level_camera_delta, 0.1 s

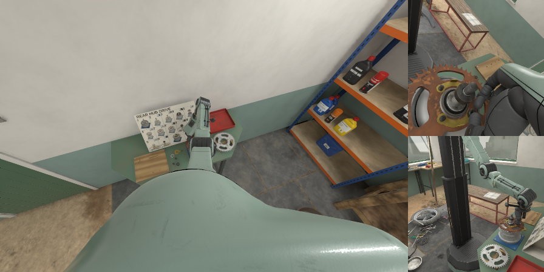R -66 847 523, 7 100 6, -73 9 -67, 2, tips 23 40 129, 25 69 131, 8 52 77, -14 51 69. Base. Head -14 58. Camera 992, 0 85 53, 100 0 0

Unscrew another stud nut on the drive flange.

R502500502501543501504t500497500i499504500m500500507r500499506 B500500500
